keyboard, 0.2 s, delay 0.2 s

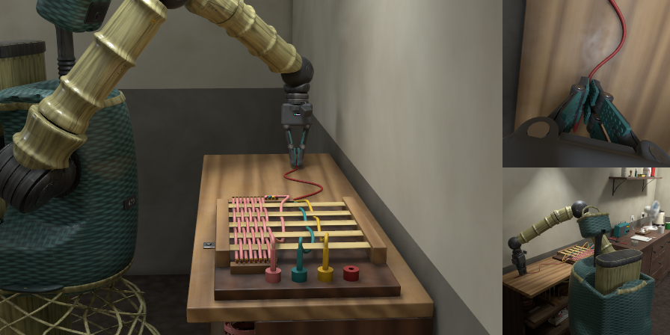R 120 410 1631, -1 98 -20, -100 0 3, 4. Base. Camera 432, 0 26 97, 100 0 0

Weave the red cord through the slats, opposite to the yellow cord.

> r5 w1 x4
